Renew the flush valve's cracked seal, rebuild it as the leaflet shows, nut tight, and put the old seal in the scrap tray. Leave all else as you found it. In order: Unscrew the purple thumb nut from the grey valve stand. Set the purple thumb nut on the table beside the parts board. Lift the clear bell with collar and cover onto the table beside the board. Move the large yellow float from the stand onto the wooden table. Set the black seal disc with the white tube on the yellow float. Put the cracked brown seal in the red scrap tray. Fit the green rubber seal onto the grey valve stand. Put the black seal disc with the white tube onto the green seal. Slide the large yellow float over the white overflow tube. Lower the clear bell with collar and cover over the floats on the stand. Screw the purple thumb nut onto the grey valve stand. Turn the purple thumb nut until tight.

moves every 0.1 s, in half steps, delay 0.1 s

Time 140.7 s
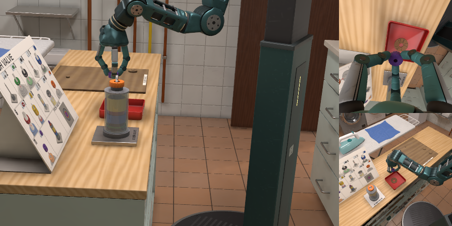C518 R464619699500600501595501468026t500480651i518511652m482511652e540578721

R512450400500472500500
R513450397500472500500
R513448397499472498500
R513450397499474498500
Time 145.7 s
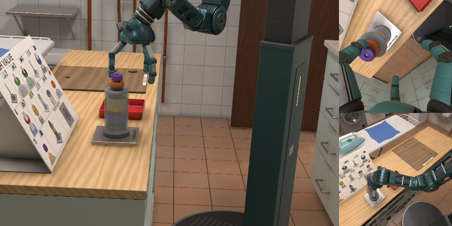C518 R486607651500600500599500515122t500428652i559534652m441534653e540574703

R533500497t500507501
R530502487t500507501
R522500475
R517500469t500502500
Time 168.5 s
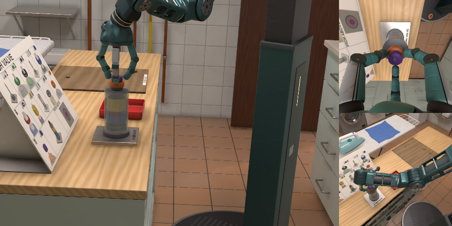C518 R472607644501600501591500459041t500472653i525514653m475514652e527562688

R501500502500400500500
R498500501500402500500
R498500501498408501500
R498500501498440501500
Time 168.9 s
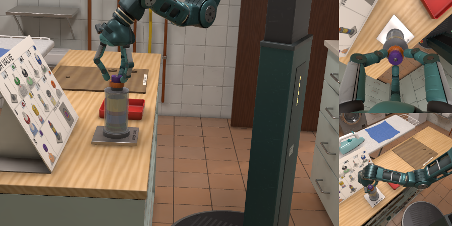C518 R472607644500600501596500529040t500472653i525514653m476514652e531568696

hold
hold
hold
Rt500503500i497498500m502499500
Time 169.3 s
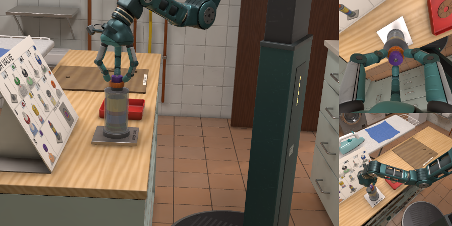C518 R472607644500600500585500553040t500472653i525514653m476514652e531569699

Rt500509500i492495500m507496500
Rt500512500i489494500m510494500
Rt500511500i489494500m510494500
Rt500504497i494497496m505497497
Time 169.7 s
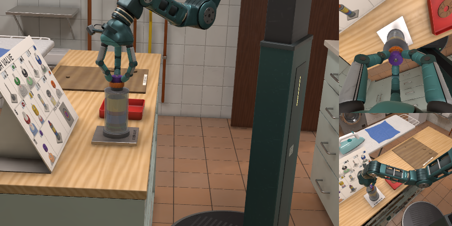C518 R472607644500600500585500553028t500479653i520511653m480511653e531569699

Rt500511492i484491489m515491490
Rt500519488i475486482m524486483
Rt500521489i474485483m525486484
R500496500500506500500t500520490i475486484
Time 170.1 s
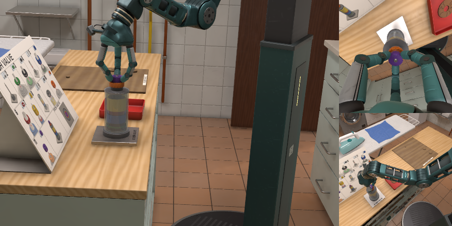C518 R472607644500600500585500553025t500480652i518511652m481511652e531569699

R500498500500540500500
R500498500500576500500
R501498502500596500500
R502498499500602500500
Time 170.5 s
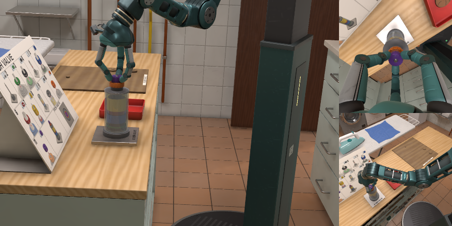C518 R472607644500600500596500530025t500480652i518510652m482511652e531568697

R502498499500602500500
R502498499500602500500
R503498498503602501500
R502498499503596501500
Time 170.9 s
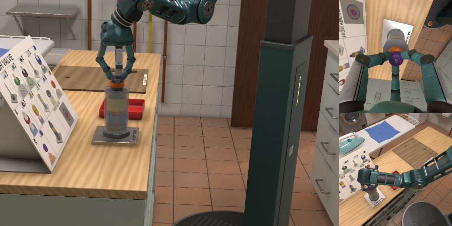C518 R471607644500600499592500460025t500481651i519511652m481511652e528562688

R502498499502564499500
Rt500516492m525486484
Rt500517491i473485483
hold
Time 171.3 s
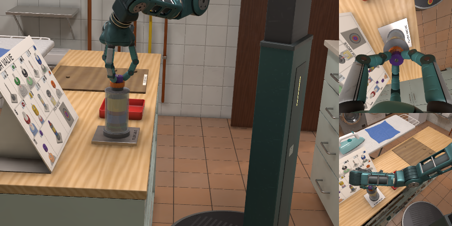C518 R472607644500600501565501424025t500481651i519511652m482510651e524556683

Rt500513493i479488488m518490489
Rt500505498i492496497m507496497
Rt500499500i501500500m499500500
Rm499501500
Rt500499500i501501500m498501500
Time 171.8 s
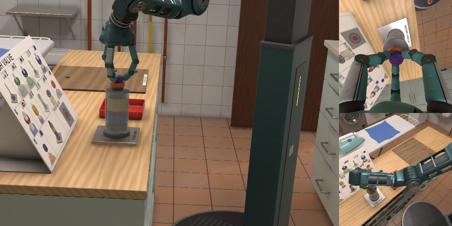C518 R472607644500600501565500424028t500479652i521512653m481511652e523556682

Rt500499500i501501500m498501500
Rt500494499i504502499m495503500
Rt500486500i509505500m490506501
Rt500483501i513507500m486508501
Rt500485501i512507500m487508501
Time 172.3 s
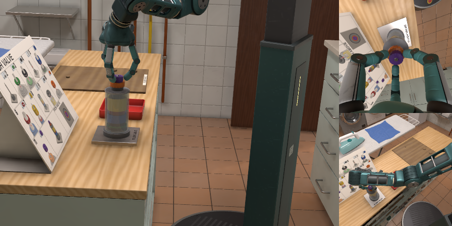C518 R472607644500600501565500424041t500471652i525515652m476514652e523555682

hold
hold
hold
hold
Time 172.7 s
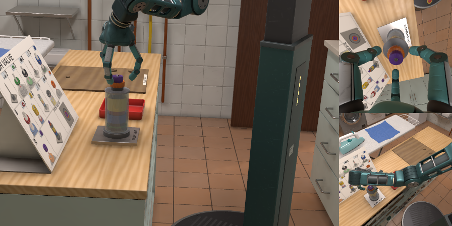C518 R472607644500600501565500424069t500457653i537521652m463521653e523555682

R500498500
R500490500500494500500
R500480500498486501500
R500468500498474501500
R501456502500466500500
